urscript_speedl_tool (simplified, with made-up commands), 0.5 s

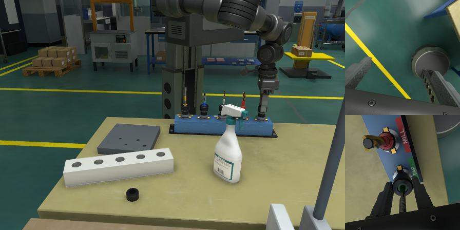R 354 387 984, 0 100 0, 17 0 98, 34. L 764 62 1374, 0 100 0, -79 0 -61, 110. Base. Camera 503, 0 39 92, 100 0 0

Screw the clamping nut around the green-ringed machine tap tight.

right: speedl(in_tool([0.000, 0.001, 0.000, -0.01, 0.01, 0.60]), a=5)
right: rq_move(141)
left: speedl(in_tool([0.000, 0.000, 0.000, 0.00, 0.00, 0.00]), a=5)
left: rq_move(0)
set_base([0.000, 0.000, 0.000])
